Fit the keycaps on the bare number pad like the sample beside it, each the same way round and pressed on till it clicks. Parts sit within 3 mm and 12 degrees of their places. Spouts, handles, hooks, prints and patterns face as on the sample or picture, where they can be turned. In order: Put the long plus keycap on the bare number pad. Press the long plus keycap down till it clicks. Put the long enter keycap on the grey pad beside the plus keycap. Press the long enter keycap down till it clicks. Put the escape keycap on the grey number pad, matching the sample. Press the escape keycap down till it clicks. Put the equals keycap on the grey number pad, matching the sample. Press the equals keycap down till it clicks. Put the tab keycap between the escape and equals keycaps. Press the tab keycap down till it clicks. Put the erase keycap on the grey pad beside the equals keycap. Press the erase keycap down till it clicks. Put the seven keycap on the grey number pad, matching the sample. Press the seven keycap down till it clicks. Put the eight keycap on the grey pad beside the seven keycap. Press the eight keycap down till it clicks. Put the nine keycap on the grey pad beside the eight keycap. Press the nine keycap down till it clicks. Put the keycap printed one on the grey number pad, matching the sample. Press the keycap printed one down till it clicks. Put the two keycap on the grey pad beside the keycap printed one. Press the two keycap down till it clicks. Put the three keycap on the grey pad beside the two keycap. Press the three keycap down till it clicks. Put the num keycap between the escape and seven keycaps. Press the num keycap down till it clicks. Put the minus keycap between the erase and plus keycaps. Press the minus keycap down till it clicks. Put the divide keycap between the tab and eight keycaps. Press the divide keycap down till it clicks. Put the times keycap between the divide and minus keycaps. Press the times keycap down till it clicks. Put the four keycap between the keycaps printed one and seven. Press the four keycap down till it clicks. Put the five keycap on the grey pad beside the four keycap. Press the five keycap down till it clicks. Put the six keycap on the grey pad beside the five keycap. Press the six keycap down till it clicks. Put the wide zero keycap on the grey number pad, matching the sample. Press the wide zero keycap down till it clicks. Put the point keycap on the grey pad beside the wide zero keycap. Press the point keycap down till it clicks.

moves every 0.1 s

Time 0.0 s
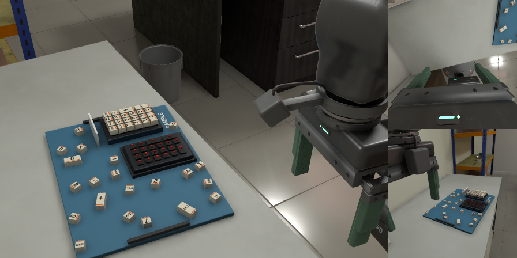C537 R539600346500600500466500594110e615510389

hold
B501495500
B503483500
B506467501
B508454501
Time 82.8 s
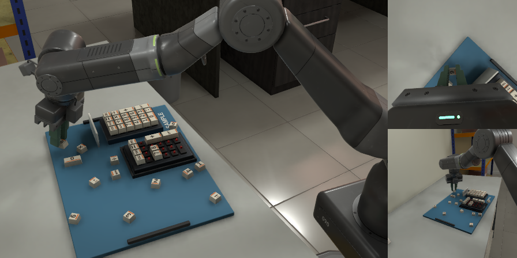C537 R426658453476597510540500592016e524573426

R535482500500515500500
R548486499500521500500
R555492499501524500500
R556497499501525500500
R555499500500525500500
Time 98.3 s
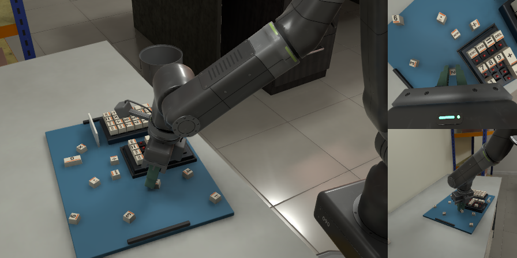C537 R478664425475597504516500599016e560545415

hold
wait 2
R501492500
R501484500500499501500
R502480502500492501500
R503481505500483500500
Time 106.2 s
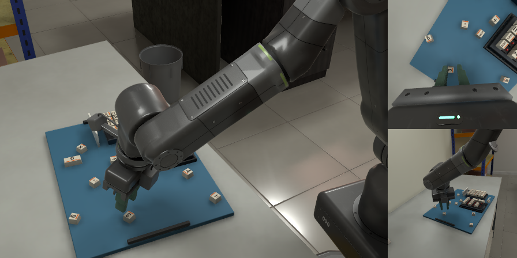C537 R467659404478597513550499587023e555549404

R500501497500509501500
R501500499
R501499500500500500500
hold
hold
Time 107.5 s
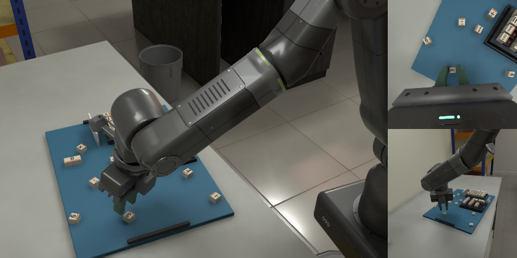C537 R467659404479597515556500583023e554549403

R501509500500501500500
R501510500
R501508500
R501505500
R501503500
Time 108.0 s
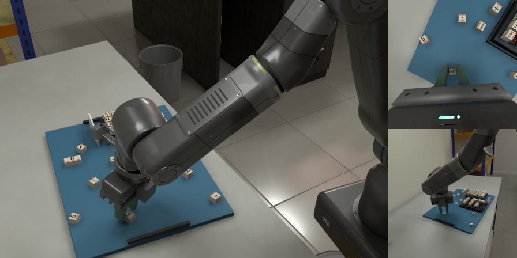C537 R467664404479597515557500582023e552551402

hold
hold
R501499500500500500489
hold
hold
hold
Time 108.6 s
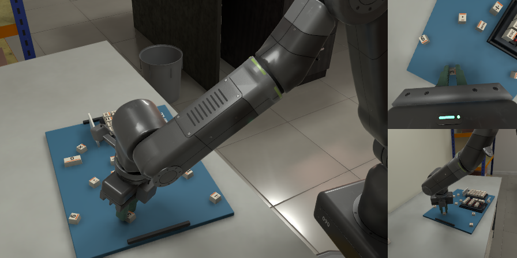C537 R467664404479597515557500582016e552551402

hold
hold
R500492500
R501485501
R504480508499503500500
R507480519500506500500
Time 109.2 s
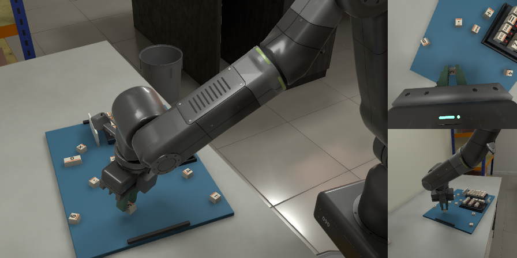C537 R468658406479597515559500581016e555549404

R511482535500511500500
R517487548500515500500
R519493555500517500500
R520497556501518500500
R520499555501518500500
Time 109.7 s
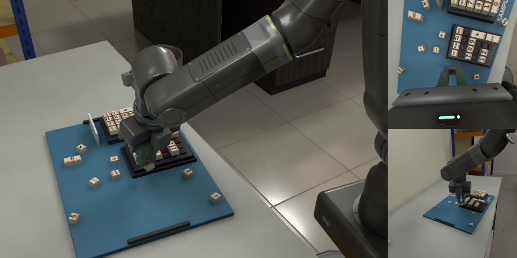C537 R476654429484597520578500563016e561545413

R519499554501517500500
R518500551500516500500
R516500546500515500500
R513499533501511500500
R508499520501507500500
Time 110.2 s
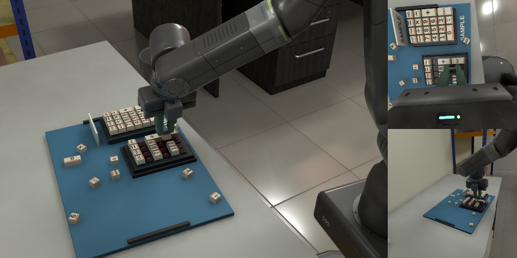C537 R485654455490597524592500538016e563543422

R504499508
hold
R501499500
hold
R501500500
R501504499
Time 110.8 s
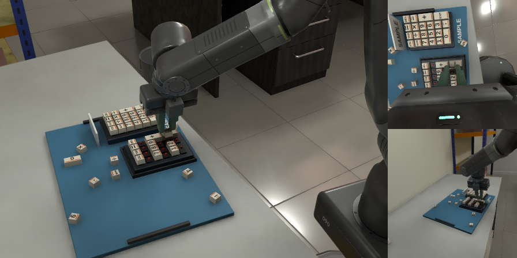C537 R485654457490597524593500537016e563543423

R502508498
R501509498
R501508499
R501506500
R501503500500500500510
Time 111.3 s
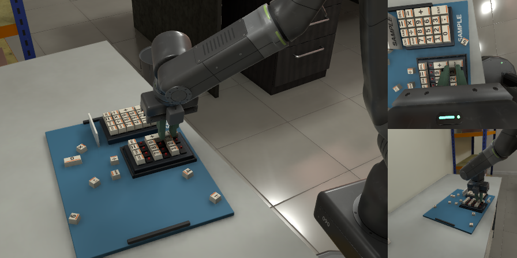C537 R485658456490597524593500537016e561545423

R501501500500500500505
hold
hold
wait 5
R501499499
hold
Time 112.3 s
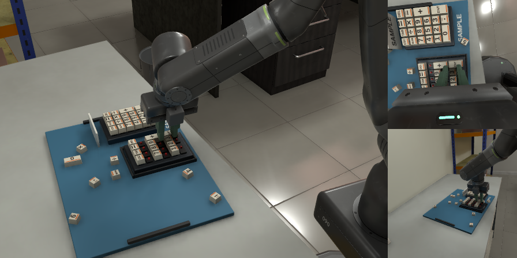C537 R485658456491597524593500537021e560545423

R501499499
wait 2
R501495499
R501492500500500500486
R501494500
hold
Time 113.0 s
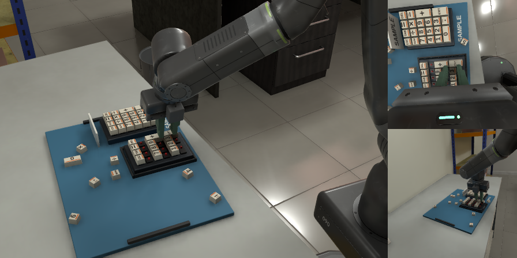C537 R485656456491597524593500537021e562544423

hold
hold
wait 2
R501501500
R501504500
R500507500
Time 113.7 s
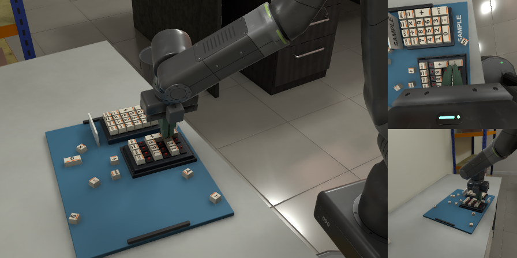C537 R485657456491597524593500537003e561544423

R500508500
R500511500
R500513500
hold
hold
R500509500
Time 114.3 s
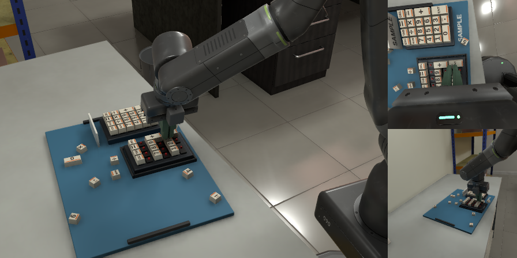C537 R485658456490596524593500537003e560545423

R501505500
R501500500
R500494499500501500520
R497491496500507500500
R493491492500515500500
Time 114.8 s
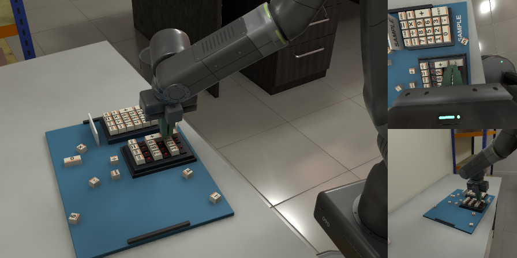C537 R485656456492597525594500533003e561545422

R485495486500528500500
R479496480500540501500
R476498477500545500500
R476499476500546500500
R476502476500546500500
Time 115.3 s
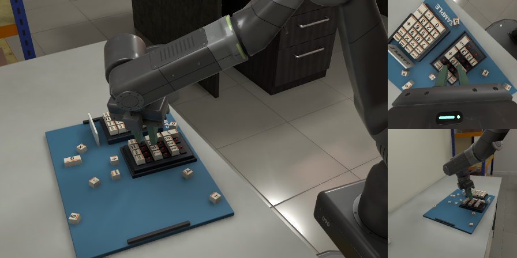C537 R474655446510597524594500465023e547552418

R476504475500546501500
R477507476500543501500
R480508479500539500500
R485508484500528500500
R491506490500517500500
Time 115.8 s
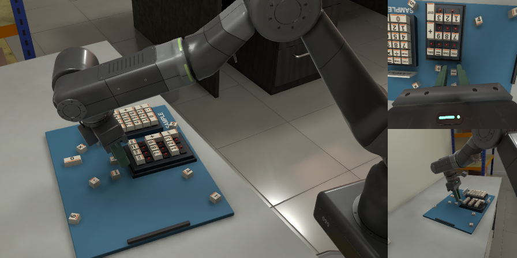C537 R462658434523597512547500412023e532564416

R497503495500508500500
hold
hold
R501499500500500501500
hold
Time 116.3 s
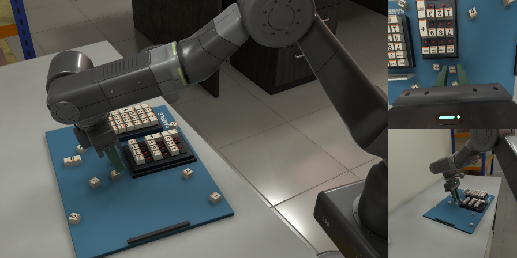C537 R461659433524596510540500409023e531565416

hold
R501504500
R501509500500501500500
R501510499
R501508499
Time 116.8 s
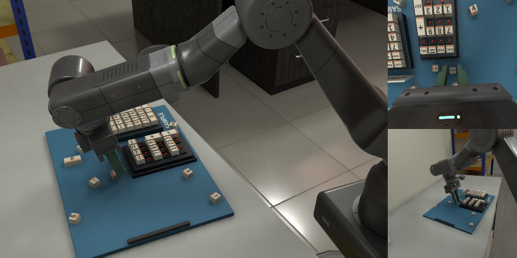C537 R461662433524597510539500408023e530566416

R501505500
R501502500
R501500500
R501500499500500500490
hold
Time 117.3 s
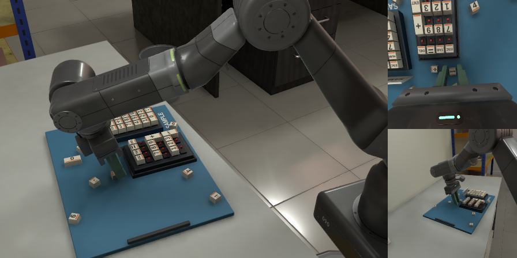C537 R461664433524597510539500408023e529567416

R501499500
hold
hold
hold
R501499499500500500496
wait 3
R501492500
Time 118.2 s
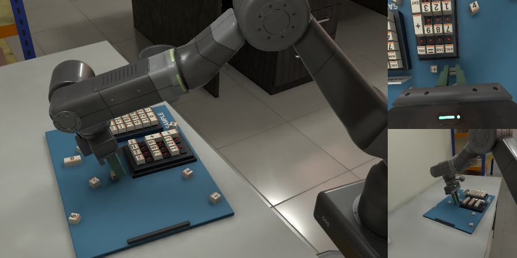C537 R461664433524597510539500408016e529567416

R501484500500499500500
R502480501500493500500
R504480502500484500500
R506483504500469500500
R507486506500457500500
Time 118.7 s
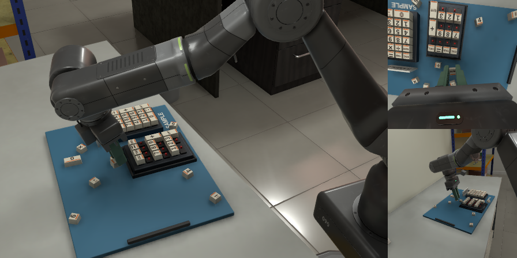C537 R462655434521597516561500421016e534562415

R508493507500452500500
R507497507500451501500
R506499505500451501500
R506499504500450500500
R507499504500450500500
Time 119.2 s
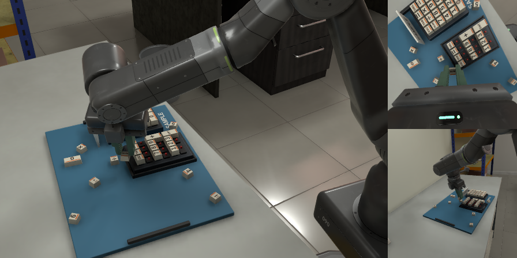C537 R465654437500597526600500499016e546553414

R507499504500451500500
R507499502500451500500
R507499501500450500500
R508499501500450500500
R508499501500451500500
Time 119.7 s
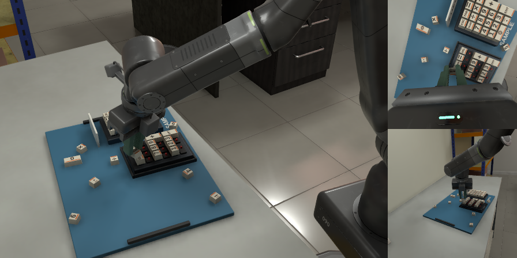C537 R468653438479597516561500579016e557546418

R509499501500451500500
R510499501500451500500
R510499500500453500500
R508499499500458500500
R506499500500469500500
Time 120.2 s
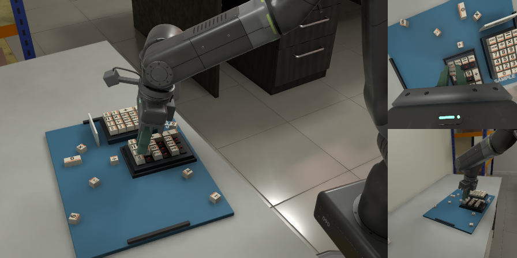C537 R473653439474597494480500598016e562544422

R505500500501481500500
R504500499501491500500
R502499499500497500500
hold
hold
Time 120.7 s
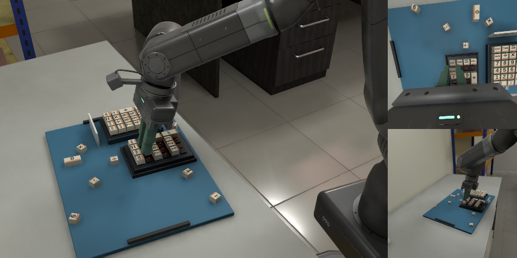C537 R474653439476597490463500593016e562544423

R501504500
R501508501
R501510501
R501509500
R501506499
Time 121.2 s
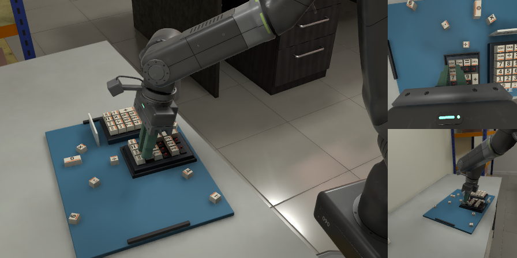C537 R474657439476597490463500593016e559545424

R501503499500500500510
R501501500500500500505
hold
hold
hold
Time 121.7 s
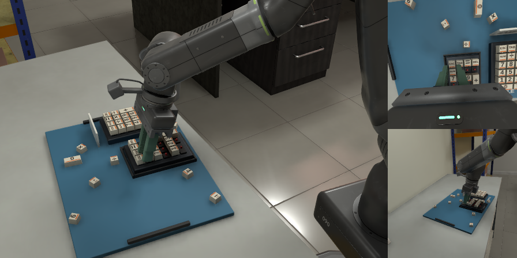C537 R474659439476597490463500593021e559545424

hold
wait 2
R501495499
R501492499500500500486
R501493499
R501497500
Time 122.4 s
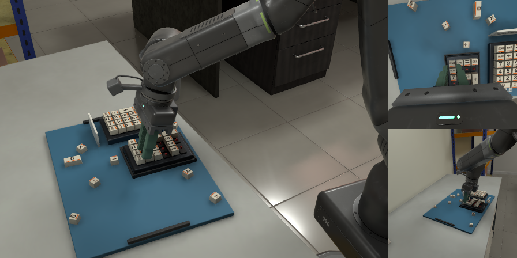C537 R474657439476597490463500593021e560545423

hold
hold
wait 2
R501501500
R501504500
R501507499
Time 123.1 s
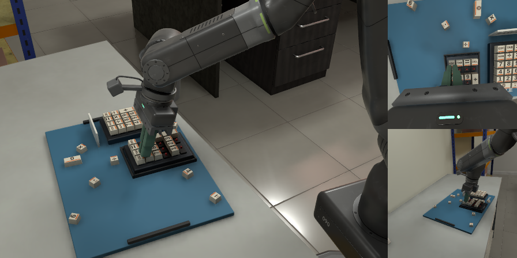C537 R474657439476597490463500593003e559545424

R500508499
R500511499
R500513499
R500513499
hold
hold
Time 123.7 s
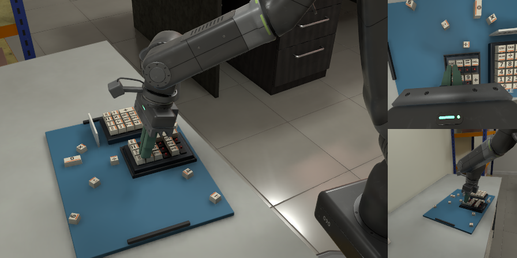C537 R474658439475596490463500593003e559545424

R500510499
R500506499
R501500499
R502495499500499500520
R506494496500493500500
R511495491500484500500
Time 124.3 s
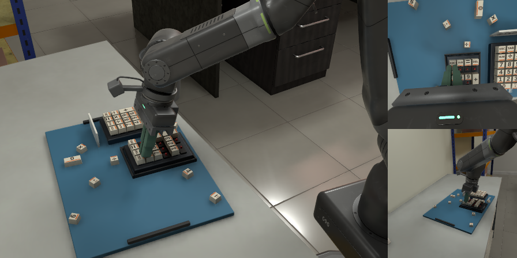C537 R475657438477597489459500591003e560545423

R520498484500470500500
R529499478500458500500
R533500476500453500500
R534499476500451500500
R534499477500451500500
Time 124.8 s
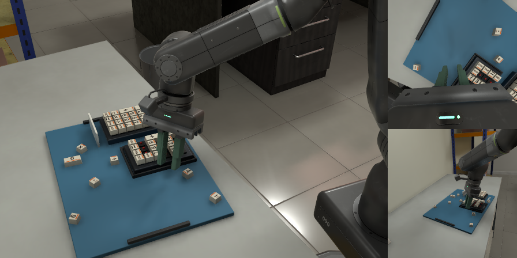C537 R487656429487597478413500549023e566542422

R534500477500451500500
R534501478500451500500
R534503479500452500500
R532504481499455500500
R528504484499460499500
